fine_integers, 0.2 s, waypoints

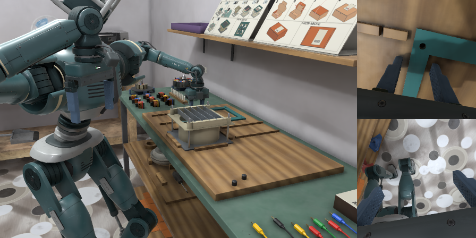R 299 -268 1099, 0 0 -100, 0 -100 0, 110. L 202 591 838, 0 0 -100, 70 72 0, 44. Base. Camera 814 -831 1333, -43 84 -33, 89 45 1
29947,-26809,109931,-31411,1,6,11000,20192,59130,83811,-11805,-29107,-53,4425,0,0,0

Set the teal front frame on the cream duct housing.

29947,-26808,109933,-31411,1,4,11000,20192,59130,83811,-11803,-29106,-53,479,3,-4,-1
